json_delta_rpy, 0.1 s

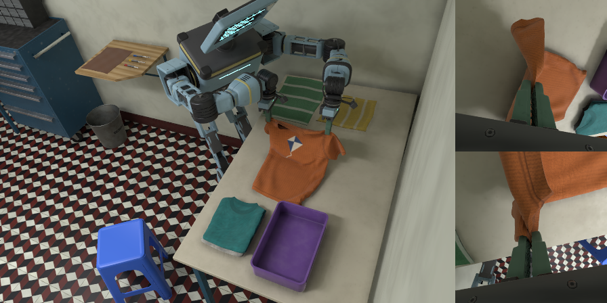R 378 24 988, 2 -4 -100, 53 -85 5, 5. L 605 168 983, 14 -24 -96, 51 -81 28, 4. Base. Camera 1479 -698 2118, -65 29 -70, 52 84 -13

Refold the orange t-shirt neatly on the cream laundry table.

{"right": {"position": {"x": -2.8, "y": 8.4, "z": -10.2}, "rotation": {"roll": 0.4, "pitch": 0.3, "yaw": 0.0}, "grip": 0.06}, "left": {"position": {"x": -4.0, "y": 8.3, "z": -9.2}, "rotation": {"roll": 0.6, "pitch": 0.6, "yaw": 0.0}, "grip": 0.06}}
